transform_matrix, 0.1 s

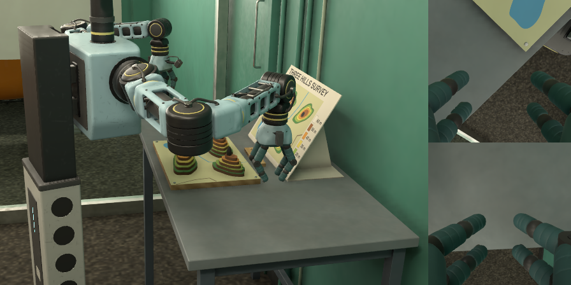R 339 -401 966, 0 0 -100, 95 -31 0, 26, tips 18 -21 131, 19 21 131, -19 21 131, -19 -21 131. L 351 307 997, 0 -1 -100, -89 -45 0, 60, tips 19 38 131, 19 -38 131, -19 -38 131, -19 38 131. Base. Camera -436 -1490 1521, 46 82 -34, 88 -48 3
right matrix: 0.310 0.951 -0.002 0.339 0.951 -0.310 0.004 -0.401 0.003 -0.003 -1.000 0.966; gripper: 0.026; thumb: 0.018 -0.021 0.131; index: 0.019 0.021 0.131; middle: -0.019 0.021 0.131; ring: -0.019 -0.021 0.131
left matrix: 0.449 -0.894 0.002 0.351 -0.894 -0.449 -0.013 0.307 0.012 0.004 -1.000 0.997; gripper: 0.060; thumb: 0.019 0.038 0.131; index: 0.019 -0.038 0.131; middle: -0.019 -0.038 0.131; ring: -0.019 0.038 0.131
base: 0.000 0.000 0.000

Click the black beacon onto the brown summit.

right matrix: 0.310 0.951 -0.002 0.339 0.951 -0.310 0.001 -0.401 0.001 -0.002 -1.000 0.966; thumb: 0.019 -0.021 0.131; ring: -0.019 -0.020 0.130
left matrix: 0.451 -0.893 -0.002 0.341 -0.893 -0.451 -0.001 0.380 0.000 0.002 -1.000 0.996; ring: -0.019 0.037 0.131
